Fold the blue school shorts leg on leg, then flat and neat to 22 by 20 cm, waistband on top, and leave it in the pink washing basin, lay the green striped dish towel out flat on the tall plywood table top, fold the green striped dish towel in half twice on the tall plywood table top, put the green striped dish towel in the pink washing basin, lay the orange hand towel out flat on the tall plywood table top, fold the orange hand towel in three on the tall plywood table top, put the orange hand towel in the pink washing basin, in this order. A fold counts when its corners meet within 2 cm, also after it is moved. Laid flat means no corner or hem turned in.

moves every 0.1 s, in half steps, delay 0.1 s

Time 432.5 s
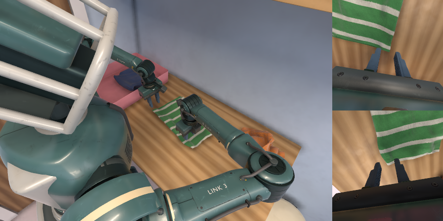C546 R529660365508599513578486561032e555592291 L489659415515599505422514439033e413589441

R499500497500510500500 L514500511499490502500
R498500499502516501500 L525502517498486503500
R496500500502522501500 L532502521498482503500
R496502500502526501500 L540502526497476505500
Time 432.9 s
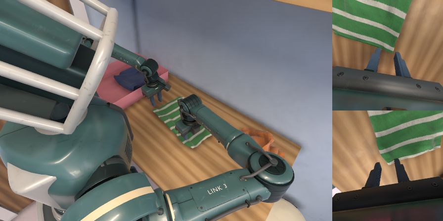C546 R528660365509599512584486552032e555593292 L494659418512599505428512431033e418589442

R493502500503530502503 L545502529497472505503
R492502502502536504500 L551502531496468507500
R492502505502538504500 L554502527494466506500
R490502508503538502500 L556504524494466506500e562496493
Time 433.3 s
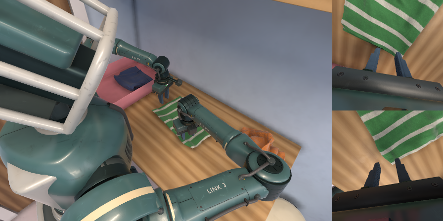C546 R527661366510599512595487530035e555594293 L505659424506600503445506417036e430589441

R490504508503538502500 L552504522496466507500
R490504508503538502500 L548504517496466507500
R489504510502538504500 L545506511496466507500
R488504512502540504500 L542504504496466507500
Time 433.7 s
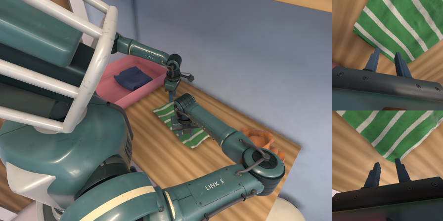C546 R524662367512599511599488502035e553595296 L515660428500600500468500405036e442589439

R488504512503540502500 L539504500496466507500
R487506513503538502500 L537506497499464506500
R486506515503536502500 L533508492500462504500
R485508521505536503500 L533508487501462503500
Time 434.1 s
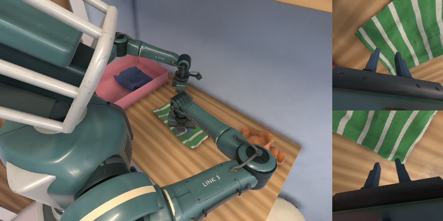C546 R522663370513599509596490474035e551597301 L523661427496600497494497400036e452591436

R486510527505536503500 L534510486501462503500
R486512531504536505500 L536512482502462504500
R484512535504536505500 L537514480502462504500
R482514538505534503500 L538516476501462503500
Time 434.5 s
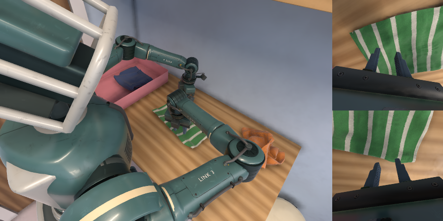C546 R519665377512599509586494449035e548601307 L531664423494600497522498403036e461593431

R481514543505534503500 L538516476501462503500
R483516544505534503500 L536516475501464503500
R484514542505532503500 L534516474501466503500
R485514537505526503500 L531514476501472503500
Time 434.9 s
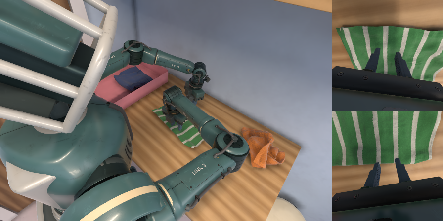C546 R515668386513599509570497429035e542604314 L538667418492600495548499412036e469596426

R488512532503522502500 L526510480501476503500
R491508523503516502500 L518508485499482502500
R492506516502512501500 L512508488500488500500
R497504510 L506504494500494500500
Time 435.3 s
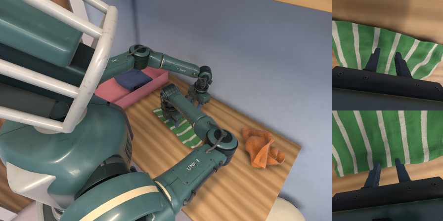C546 R513670391512599509561500420035e538606318 L542669414492599493560500420036e474597422

hold
hold
hold
R506498494503504502500 L500500500
R513494489504510505500
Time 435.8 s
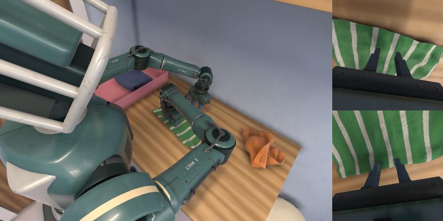C546 R513671391512599509560500420035e538606318 L543670414492599493560500420036e474597421

R520492482504516509500
R528492477503522514500e531498465
R535492472507526516500 Le503492499
R543490472508530519500
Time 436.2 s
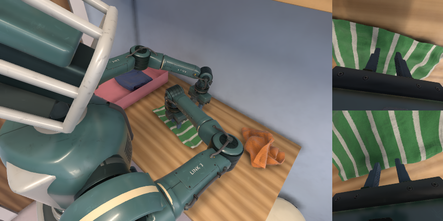C546 R518669387506599511548507413035e544606311 L542670414492599493560500420036e474597421

R544490470509532520500
R546492474509532520500
R546496474508532521500
R547498477507534520500
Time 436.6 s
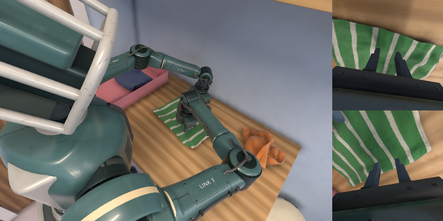C546 R527667381496598518525518405035e551609298 L543670414492599493560499420036e474596421

R547498477502532520500
R547498479498530522500
R551502481495528525500
R551504484492528525500
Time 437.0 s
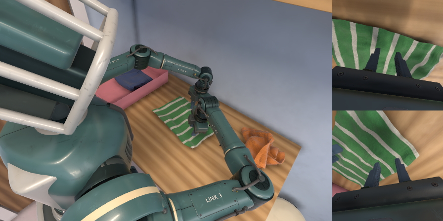C546 R537667376485597521499521402035e553611290 L543670414492599493560500420036e474596421

R555506486492528525500
R557506490492528525500
R558508493492528525500
R557508494492528525500
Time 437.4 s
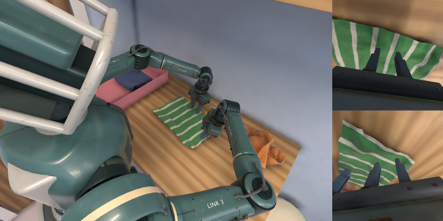C546 R549668374471594520476513404035e553613289 L543670414492599493560500420036e474596421

R553510497492524521500
R545510499494520517500
R534506502495514513500
R523504500497510510500
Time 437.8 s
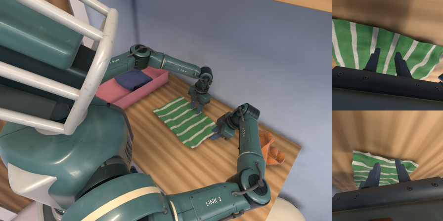C546 R560670373460589521459503409035e551614293 L543670414492599493560500420036e474596421

R513502501500506504500
R505502499
hold
hold
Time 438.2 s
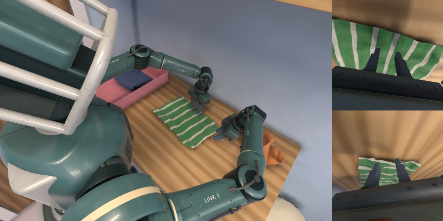C546 R562671373458588522455501411035e551614294 L543670414492599493560500420036e474596421

R493498500500496496500
R483496501500492493500
R471494501503488488500
R464494502505484484500
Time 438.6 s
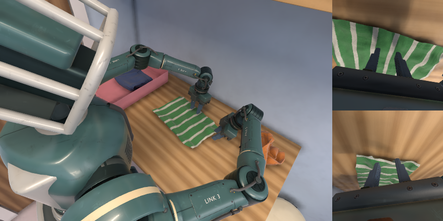C546 R559670373462590520460504408035e552613293 L543670414492599493560500420036e474596421

R454492503505478480500
R448490506507474476500
R444492508508472475500
R445494509508472475500
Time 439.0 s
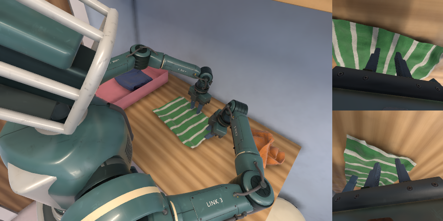C546 R548668374474594519479514403035e553612289 L543670414492599493560500420036e474596421

R447496510505474475500
R448496513505474475500
R449498516507472474500 L501500498
R450500517507472474500
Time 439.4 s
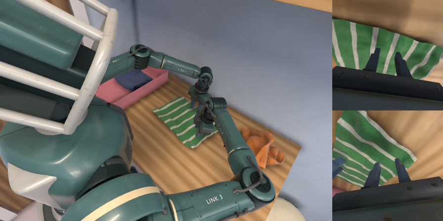C546 R537667377488597520501520402035e553610292 L543670414492599493560500420036e474596421

R451500520502470478500
R451500524497468482500
R451502527492468481500
R451506527491468480500 L500502500
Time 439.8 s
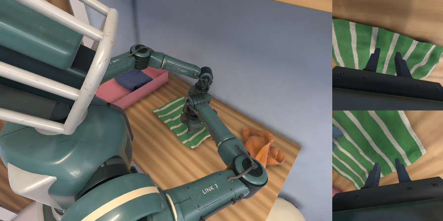C546 R527668382499599517527517405035e550608301 L543670414492599493560500420036e474596421

R450508528491468483500
R455510529491466483500 L501504498502500501500
R461512526490466482500 L501504498
R468514523491470483500 L501506498
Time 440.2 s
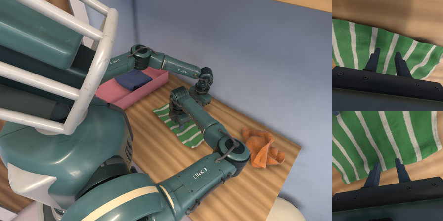C546 R517670388508599511551505414035e542606314 L543670413491599494560501420036e475597421

R478520517493478489500 L503512499
R486528512497488493500 L503518499
R491532507 L501522498
R495528504 L501522498
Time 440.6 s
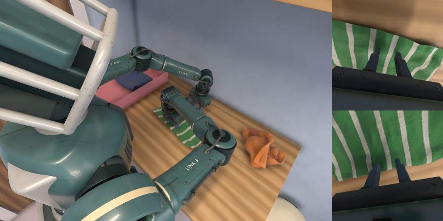C546 R513675391513599509560499420035e537607319 L543674413491599494560501420036e476599420

R499518502500500500500 L501514498
hold
hold
hold
hold
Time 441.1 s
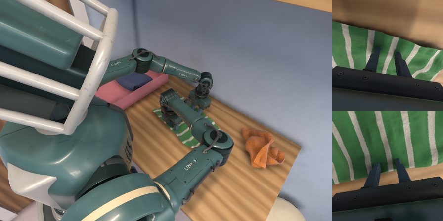C546 R513677391513599509560499420035e537609319 L543675413491599494560500420036e476600419

R500502500 L500504500
R500504500 L500506500
R502506501 L498508499
R502506501 L498506499
R500506500 L500506500
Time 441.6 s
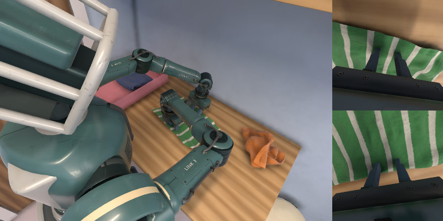C546 R514678391513599509560499420035e537609319 L543677413491599494560500420036e476600419

R500506500 L500508500
hold
hold
R501506498 L497508501500500500500
hold
